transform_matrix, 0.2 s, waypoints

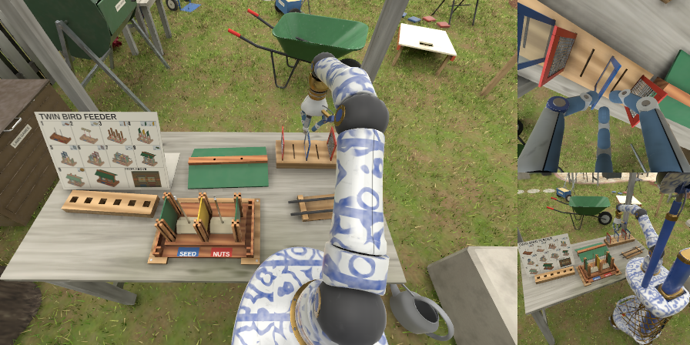R 681 -43 963, 1 0 -100, 2 100 0, 20, tips 0 -18 146, 15 9 146, -15 9 147. Base. Head 0 54. Camera 13 151 1593, 59 0 -81, 0 -100 0
matrix: -1.000 0.016 0.006 0.681 0.016 1.000 -0.002 -0.043 -0.006 -0.001 -1.000 0.963; gripper: 0.020; thumb: 0.000 -0.018 0.146; index: 0.015 0.009 0.146; middle: -0.015 0.009 0.147
base: 0.000 0.000 0.000
head: 0.000 0.943

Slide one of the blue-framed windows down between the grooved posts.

matrix: -1.000 0.016 0.006 0.679 0.016 1.000 -0.001 -0.043 -0.006 -0.001 -1.000 0.960; gripper: 0.019; index: 0.016 0.009 0.146; middle: -0.016 0.009 0.147
head: 0.002 0.943
